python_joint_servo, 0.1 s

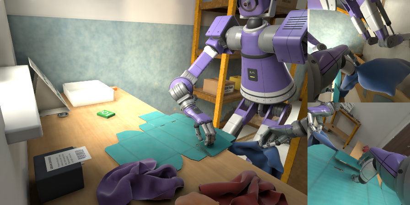R joints 67 13 -50 80 74 -62 -52, 480 101 762, 0 25 -97, 1 97 25, 43, tips 21 22 123, 21 80 125, 4 80 125, -12 80 122. L joints -18 38 15 122 89 -66 -138, 231 225 706, 52 -26 -81, 45 89 0, 0, tips -2 -46 120, 20 -40 122, 9 -53 128, -13 -48 122. Torso joints 384. Base. Camera 1036 560 1155, -53 -78 -33, -83 55 2
right.servo_j([1.175, 0.220, -0.868, 1.399, 1.295, -1.081, -0.916])
right.gripper.move(0.043)
right.move_thumb(0.021, 0.022, 0.123)
right.move_index(0.021, 0.080, 0.125)
right.move_middle(0.004, 0.080, 0.125)
right.move_ring(-0.012, 0.080, 0.122)
left.servo_j([-0.315, 0.666, 0.259, 2.131, 1.551, -1.145, -2.402])
left.gripper.move(0.000)
left.move_thumb(-0.002, -0.046, 0.120)
left.move_index(0.020, -0.040, 0.122)
left.move_middle(0.009, -0.053, 0.128)
left.move_ring(-0.013, -0.048, 0.122)
torso.move(0.384)
base.move(0.000, 0.000, 0.000)

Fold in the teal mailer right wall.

right.servo_j([1.117, 0.214, -0.810, 1.341, 1.411, -1.035, -1.088])
right.gripper.move(0.069)
right.move_thumb(0.010, 0.000, 0.124)
right.move_index(0.021, 0.085, 0.125)
right.move_middle(0.004, 0.088, 0.126)
right.move_ring(-0.012, 0.085, 0.122)
left.servo_j([-0.310, 0.669, 0.258, 2.128, 1.552, -1.147, -2.400])
left.move_thumb(0.017, -0.071, 0.109)
left.move_index(0.018, -0.030, 0.116)
left.move_middle(0.005, -0.037, 0.120)
left.move_ring(-0.013, -0.047, 0.122)
